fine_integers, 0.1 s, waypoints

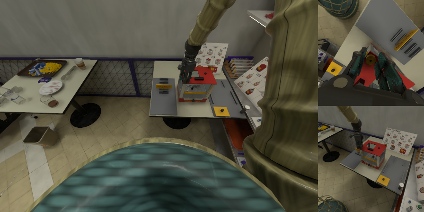R 726 -176 259, 0 0 -100, 94 35 0, 33. Base. Camera 123 1 766, 58 1 -81, 1 -100 0
72637,-17591,25893,-17953,-25768,66,3302,0,0,0

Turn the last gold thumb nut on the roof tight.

72646,-17711,25834,-5017,-30962,-34,3482,1,0,5
